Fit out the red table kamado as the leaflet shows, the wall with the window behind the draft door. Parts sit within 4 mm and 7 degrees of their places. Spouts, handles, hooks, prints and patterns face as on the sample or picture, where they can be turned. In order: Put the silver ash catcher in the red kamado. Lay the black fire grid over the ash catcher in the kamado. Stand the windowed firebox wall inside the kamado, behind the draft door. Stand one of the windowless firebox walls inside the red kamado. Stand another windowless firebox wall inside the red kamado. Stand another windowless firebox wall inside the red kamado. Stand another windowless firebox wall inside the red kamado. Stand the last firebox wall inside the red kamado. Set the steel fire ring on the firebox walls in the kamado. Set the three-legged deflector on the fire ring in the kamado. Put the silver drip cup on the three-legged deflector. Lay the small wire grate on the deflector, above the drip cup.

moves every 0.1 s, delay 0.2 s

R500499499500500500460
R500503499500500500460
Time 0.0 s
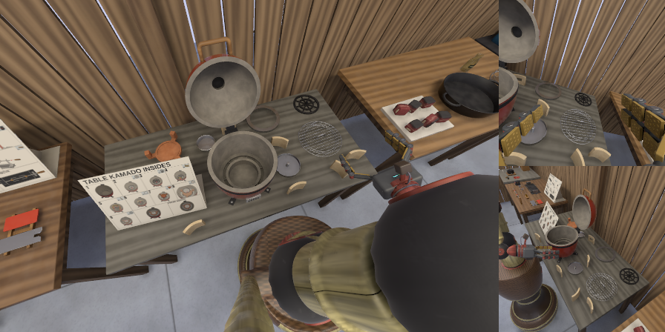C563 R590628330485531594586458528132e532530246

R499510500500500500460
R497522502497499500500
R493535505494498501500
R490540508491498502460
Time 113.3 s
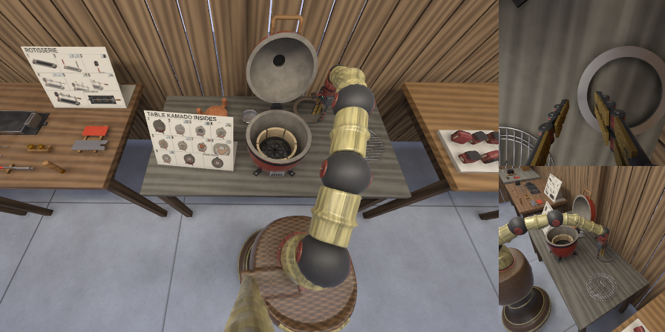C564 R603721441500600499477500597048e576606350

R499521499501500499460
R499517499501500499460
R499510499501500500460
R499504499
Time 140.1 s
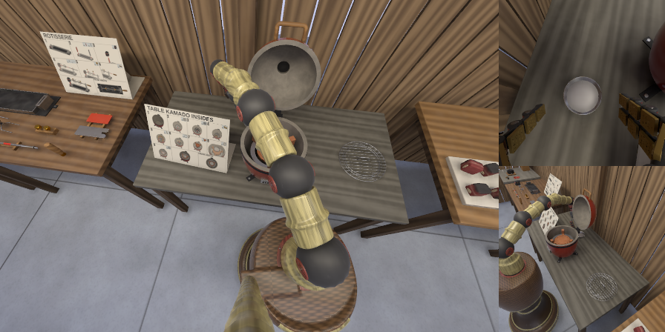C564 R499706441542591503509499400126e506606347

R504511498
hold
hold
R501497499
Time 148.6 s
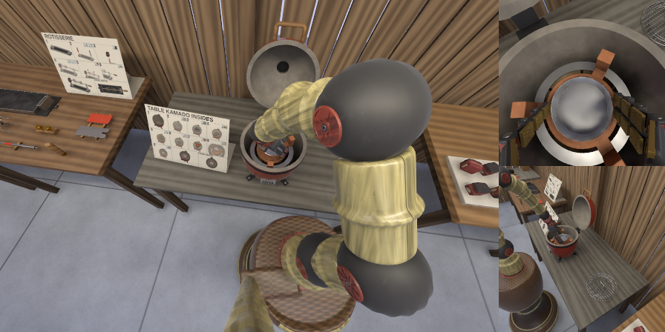C564 R528685367525590536578503438112e534539281

R515467497501502499500
R530474498501504498460
R544482501502506498460
R553489502503509497460
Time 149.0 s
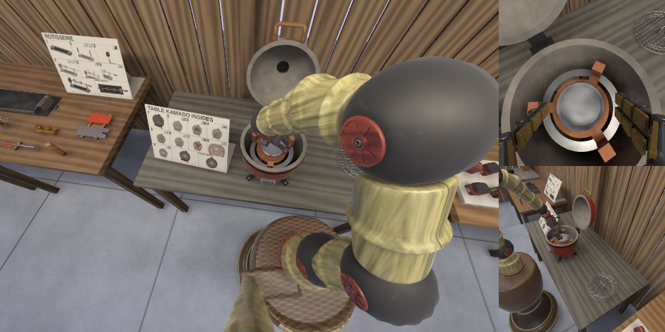C563 R532672366527589537577503437113e539533272

R557495503504512495460
R557500502504515494460
R557504503505516493460
R556508505505515492465
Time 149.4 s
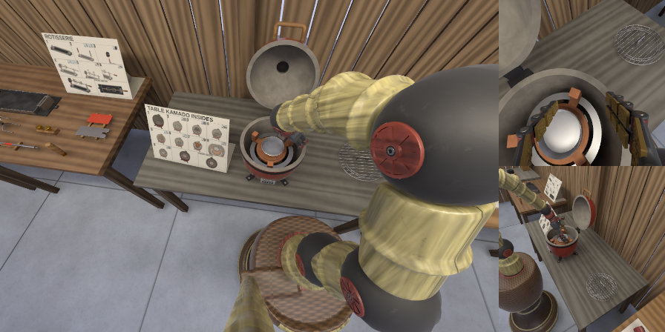C563 R553669367536586536568503427079e543534271

R556513505504515492500
R555517505504516493500
R553520505504516492500
R552522505503515492500
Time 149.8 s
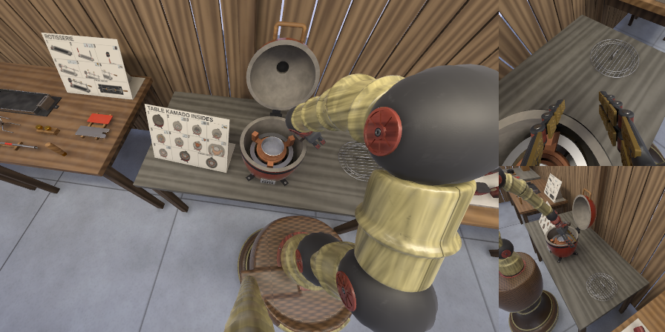C563 R577673369551580531550501413056e545540281

R551524505503515492500
R551524504503515491500
R551524503502515491500
R551524503502515492500
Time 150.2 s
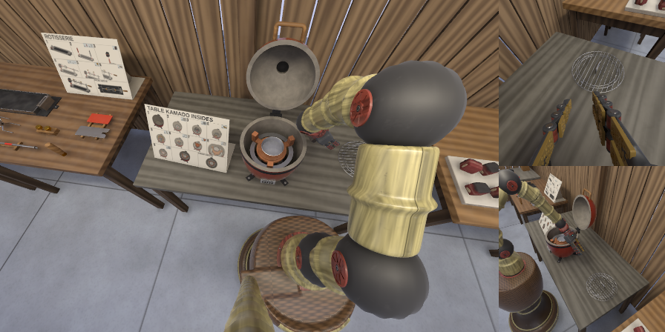C563 R599683371565573521530501404040e550550296

R551524503501516492500
R550525502501515491500
R549526502501513492500
R548527501501511493500
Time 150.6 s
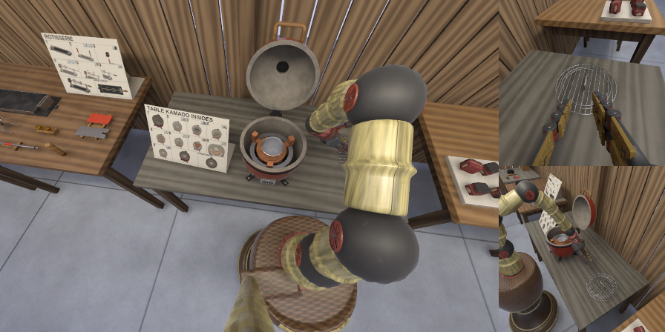C563 R618692372575566507510500401040e556560308

R545529501500509495500
R540531501500506496500
R527527500
R514521499
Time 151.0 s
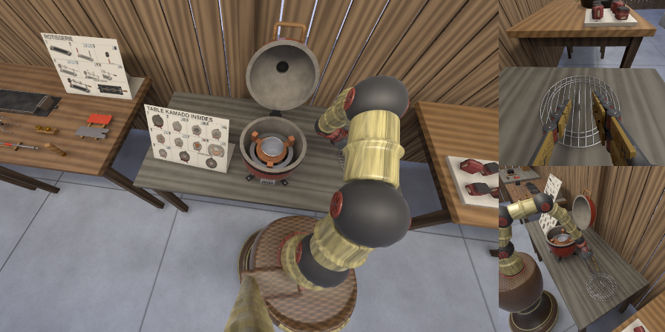C564 R640706372581559493491499400040e569580323

R505511499
hold
hold
hold
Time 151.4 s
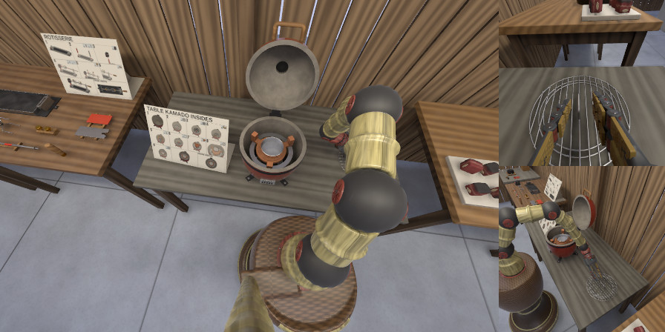C564 R646714372581558492490500400040e572585325

hold
hold
R498498500
R497498500
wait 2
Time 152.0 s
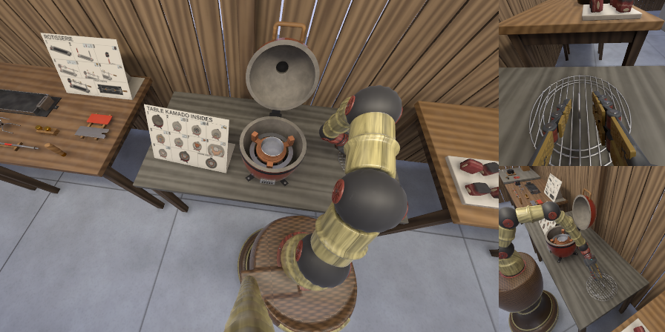C564 R646714373581558492491500400040e571585326

hold
R509504500
R517510502
R518517501500501500500
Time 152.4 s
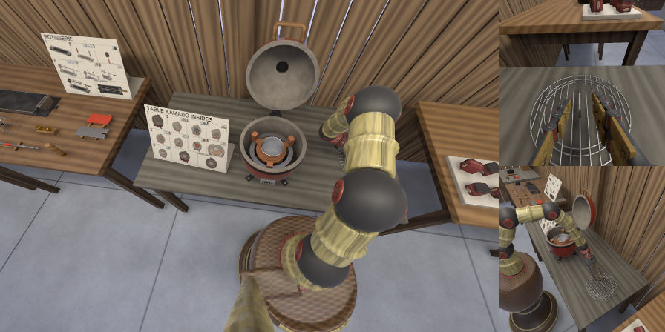C564 R646714373581558492491500400040e572585326

R514521500500501500460
R510520499
R506515499
R503507498
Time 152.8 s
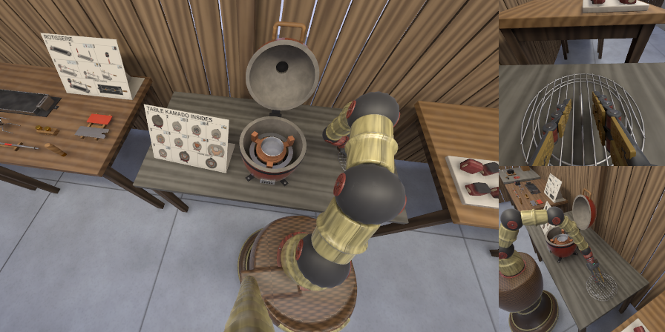C564 R653723373581558491489499401040e577594329

hold
R499498499
hold
hold
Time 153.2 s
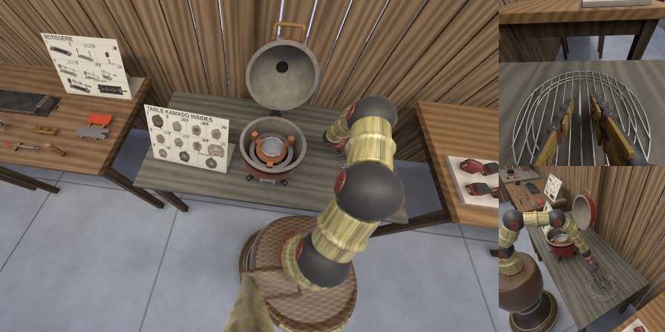C564 R654726373581558491490499401024e578596330

hold
hold
R499487497
R496475498500499500500
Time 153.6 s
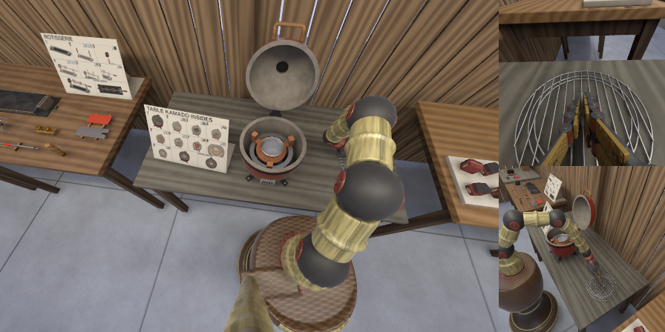C564 R654726373581558491490500401006e578596329

R488460499501497499500
R478452497501496499500
R469450496500493499500
R464452496500490500500
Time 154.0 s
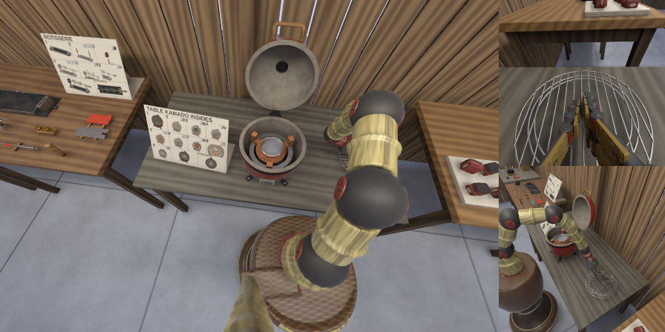C564 R649713372582558495494500400005e573584323

R461456496500486500500
R460457495500483499500
R458459495499482499500
R457460495499481500500
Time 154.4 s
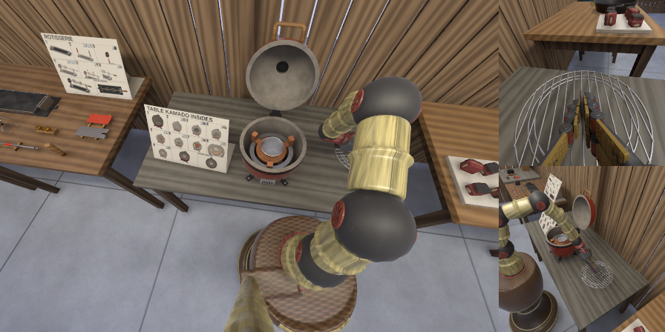C564 R633695371581558512514501401005e563566309

R456462495500481500500
R455462495500481500500
R455463496500481499500
R454463496500481500500
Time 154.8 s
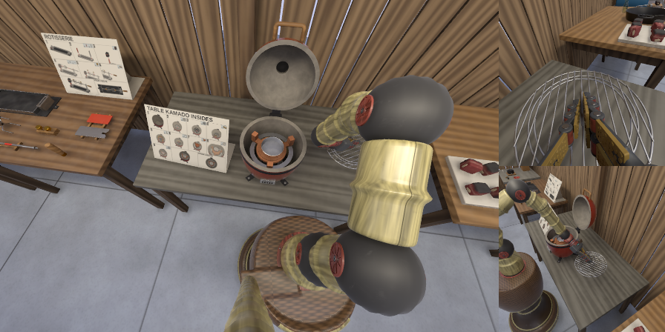C563 R615679369574558534541500409005e553552290

R453465496500481500500
R452466496500481500500
R451468496500480500500
R450470496501480500500
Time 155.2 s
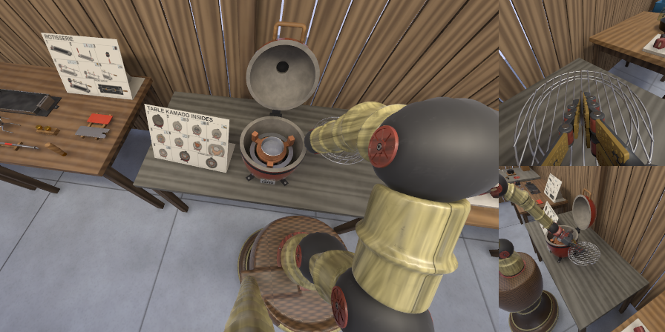C563 R595665368562558553565500424005e548542269

R449473496501480500500
R447477497500480500500
R445482497500481500500
R443487497500481500500
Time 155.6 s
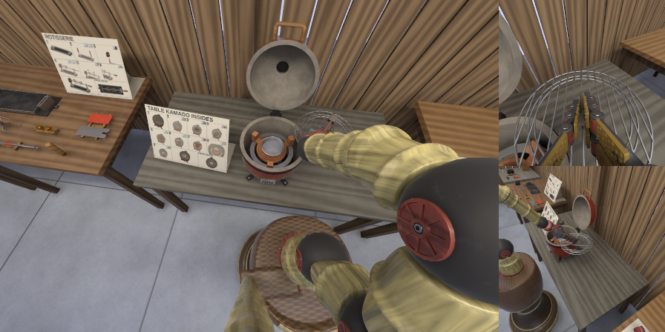C563 R574655367545557569584500446005e546538250

R442492497500480500500
R443496497500481501500
R444503496501484501500
R445509496501487501500
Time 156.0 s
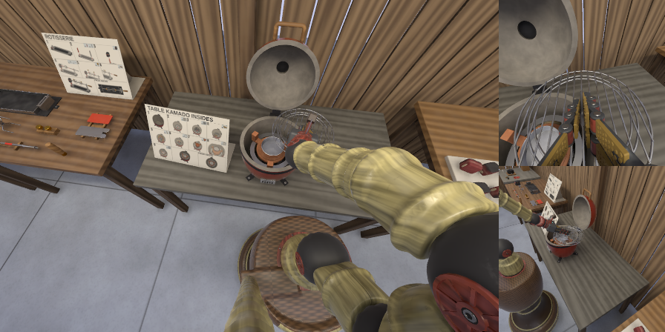C563 R550653366525558578595499470005e548538241

R451516496500490501500
R461521497500494501500
R477523498500497500500
R490520499
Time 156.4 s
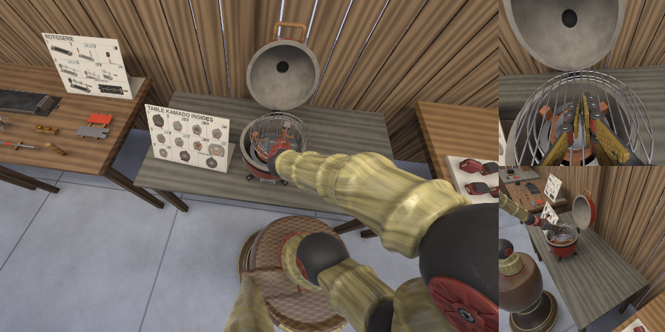C563 R529660364514558581599500483005e547540247

R498510499500499501500
R501501499
hold
hold
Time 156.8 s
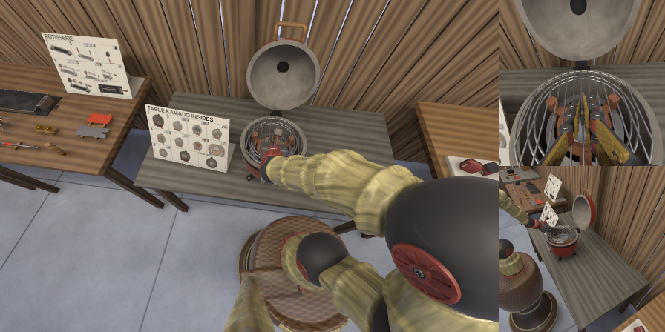C563 R527666364512558581599500485005e546543251

hold
hold
R502498499
hold
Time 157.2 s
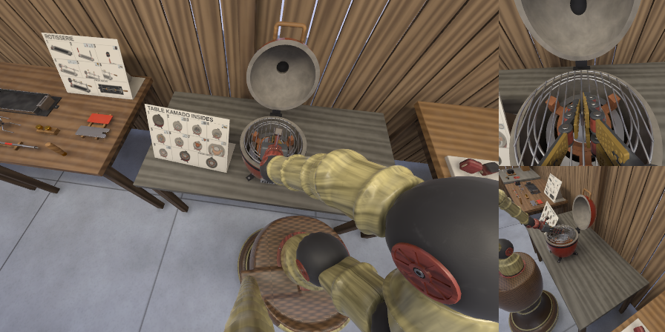C563 R527666364512558581599500485005e546543251

hold
hold
R503503501
R504509504501499500500
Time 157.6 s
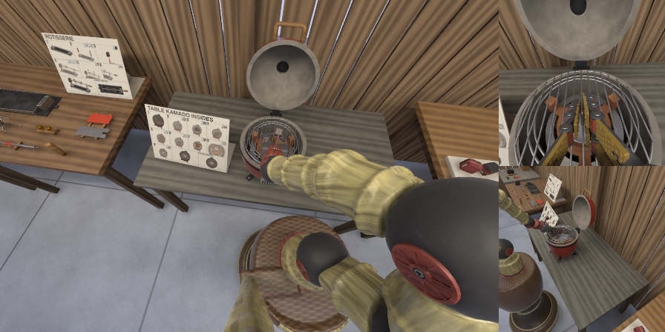C563 R527666364512558581599500485005e546543251

R503514503
R502515500
R501514498
R501510498
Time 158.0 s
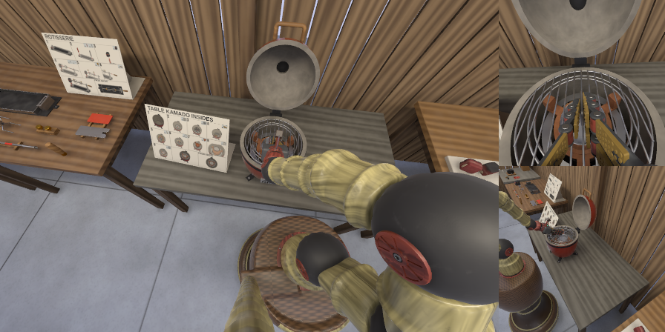C563 R528672366512557581599500486005e544547255

R501505498
hold
R501499499
hold
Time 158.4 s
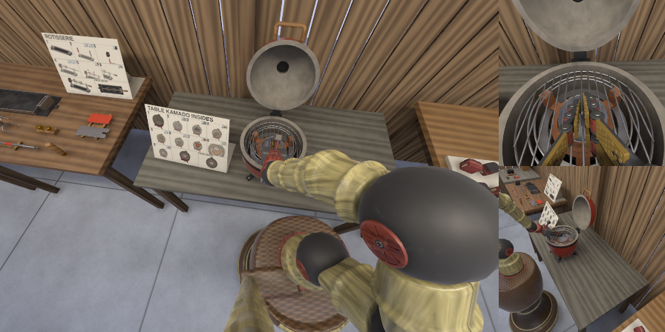C563 R528675366512557581599500486005e543549257

R501500499500500500510
R501500499500500500509
hold
hold
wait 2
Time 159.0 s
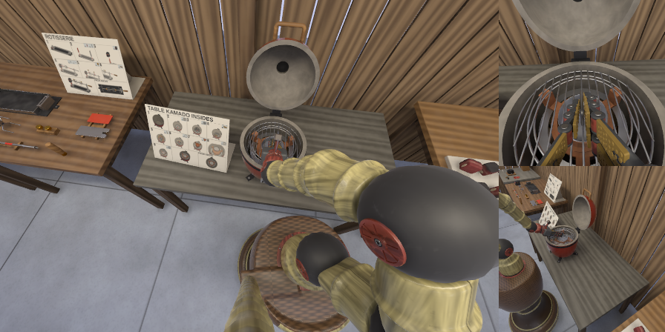C563 R528676366512557581599500486013e543549257

hold
hold
hold
R501490496500500500513
R500480493500500500540
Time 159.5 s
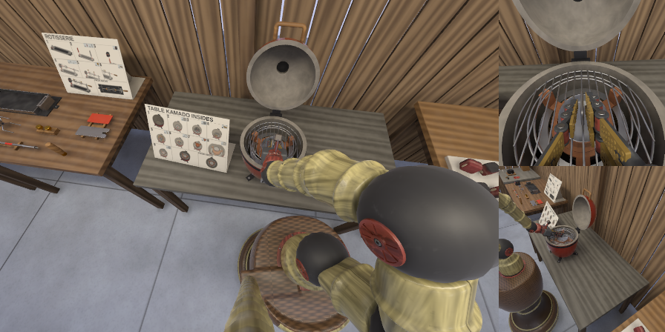C563 R528676366512557581599500486015e543549257

R499469489500500500540
R499462485500500500540
R498457481500500500540
R498456479500500500540
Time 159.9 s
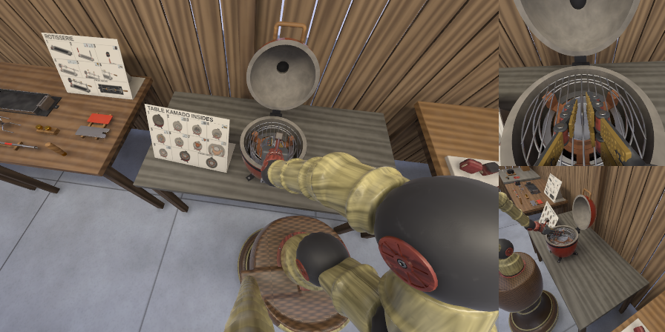C563 R527667362512557581599500486022e547543248

R497458478500501500540
R497462480500501500540
R498471484500500500540
R499479489500500500539e516499480
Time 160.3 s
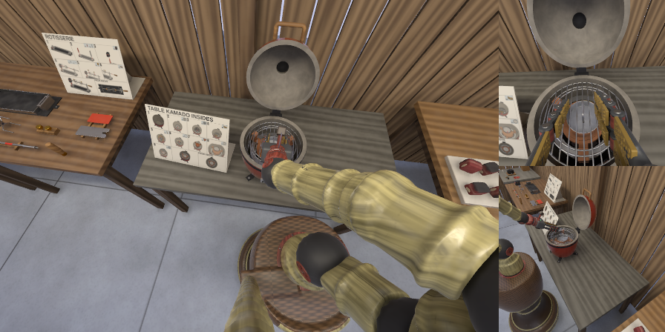C563 R526649354512557581599500485057e556535234

R500489494e510502488
R501495497e504501496
Re501499499
hold
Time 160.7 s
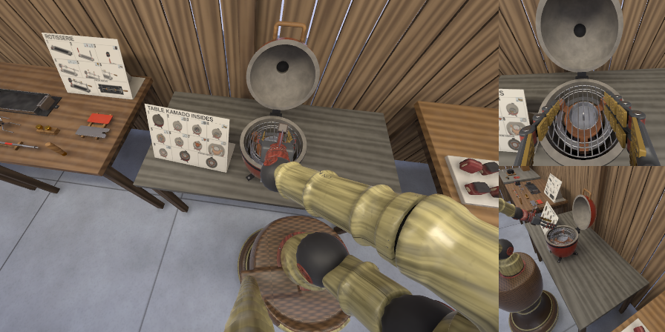C563 R525642350512557581599500485092e561535228

hold
hold
hold
hold
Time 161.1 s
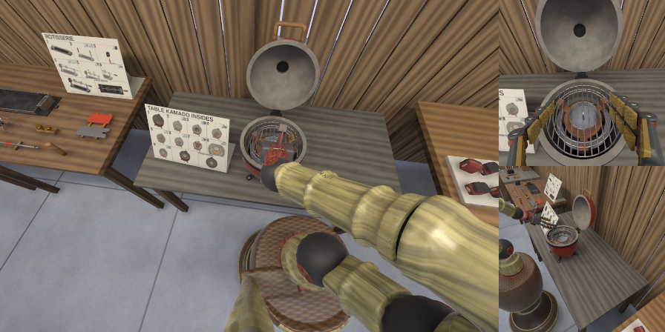C563 R525642350512557581599500485100e561535228

hold
hold
hold
hold
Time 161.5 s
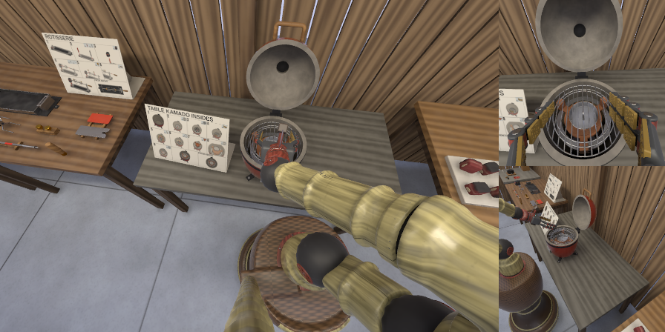C563 R525642350512557581599500485100e561535228

hold
hold
hold
hold
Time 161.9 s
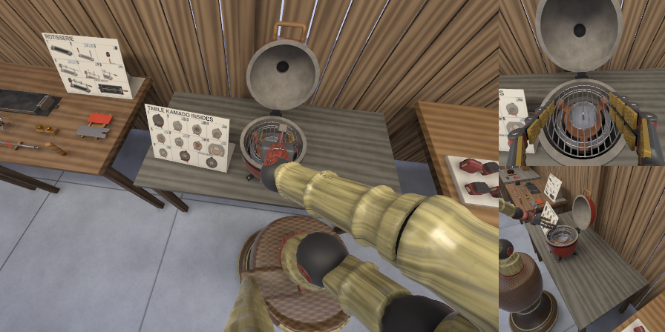C563 R525642350512557581599500485100e561535228

done
